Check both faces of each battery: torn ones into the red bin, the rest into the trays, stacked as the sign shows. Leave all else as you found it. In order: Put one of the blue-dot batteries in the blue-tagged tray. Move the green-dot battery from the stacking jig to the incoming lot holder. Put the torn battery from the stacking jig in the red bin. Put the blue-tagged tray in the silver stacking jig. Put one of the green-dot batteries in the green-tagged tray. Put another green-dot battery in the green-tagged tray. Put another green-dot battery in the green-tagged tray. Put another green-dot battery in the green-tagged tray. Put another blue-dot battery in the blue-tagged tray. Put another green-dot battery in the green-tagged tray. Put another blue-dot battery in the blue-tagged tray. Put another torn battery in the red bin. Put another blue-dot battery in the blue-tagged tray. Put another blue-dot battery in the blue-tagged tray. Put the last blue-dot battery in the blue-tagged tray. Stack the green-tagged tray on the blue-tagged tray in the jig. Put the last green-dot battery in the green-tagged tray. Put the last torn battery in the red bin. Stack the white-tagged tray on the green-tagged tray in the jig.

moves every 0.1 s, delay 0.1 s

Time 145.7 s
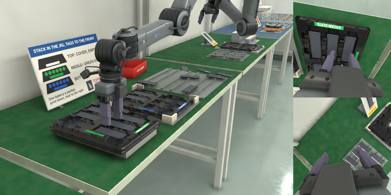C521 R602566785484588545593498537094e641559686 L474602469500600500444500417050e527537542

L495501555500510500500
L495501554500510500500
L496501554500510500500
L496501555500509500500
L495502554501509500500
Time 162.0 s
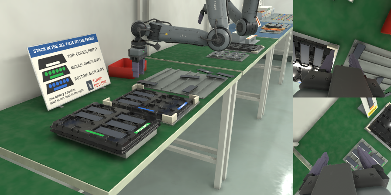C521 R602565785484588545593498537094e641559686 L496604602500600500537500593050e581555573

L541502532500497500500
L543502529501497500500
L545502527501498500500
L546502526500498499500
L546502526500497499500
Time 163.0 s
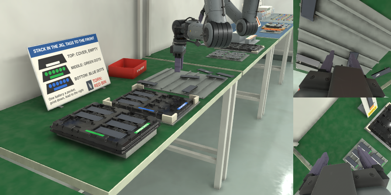C521 R602566785484588545593498537094e641559686 L547607632499600500528500596050e563547545

L534502520500498499500
L524501515
L512501508
L504501503500499500500
L501500501
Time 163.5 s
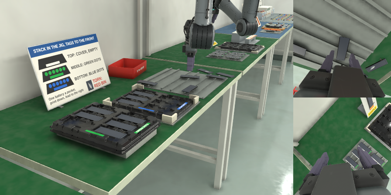C521 R602565785484588545593498537094e641559686 L559608639500600500526500597050e554550549

hold
hold
hold
L500507501
L499515501
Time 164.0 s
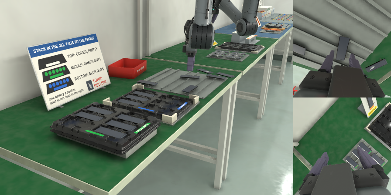C521 R602566785484588545593499537094e641559686 L559609639500600500525500597050e555550550

L499518500
L500518500
L500515500
L500511500
L499506500
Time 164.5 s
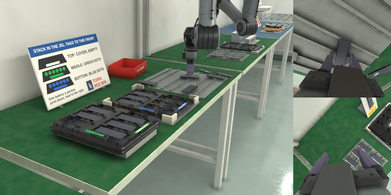C521 R602565785484588545593498537094e641559686 L559618639500600500525500597050e560551551

hold
hold
L500500500501500500460
L500500500501500500460
L501500500500500500460
hold
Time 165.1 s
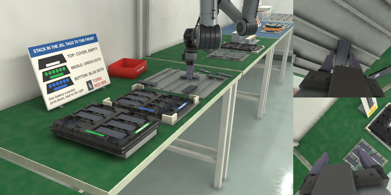C521 R602566785484588545593498537094e641559686 L559618639500600500525500597050e561550550

hold
L500500500500500500460
hold
hold
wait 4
L499491499
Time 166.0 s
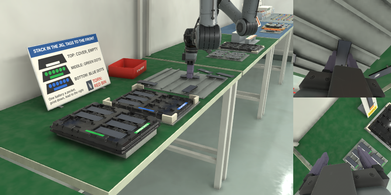C521 R602566785484588545593498537094e641559686 L559618639500600500525500597037e561550550

L498483497499500500500
L491479487496501501500
L483477475494501502500
L477481464491501502500
L474488458489502502500
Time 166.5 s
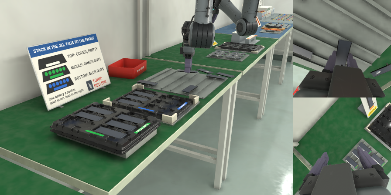C521 R602566785484588545593499537094e641559686 L552607629497600492526509596037e552547544

L472492456489502502500
L471493455489502503500
L471494455488502503500
L470494455488502503500
L471493456488502503500
